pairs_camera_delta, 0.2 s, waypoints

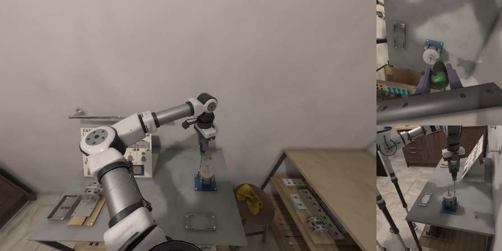R 70 96 612, 0 82 58, -42 -53 74, 33. Base. Camera 712, 0 -81 -58

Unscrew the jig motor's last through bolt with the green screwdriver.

position x=+1 y=+0 z=+0 rotation rx=+0.1 ry=+25.2 rz=+18.1 grip=-9 | base forward=+0 left=+0 turn_left=+0.0
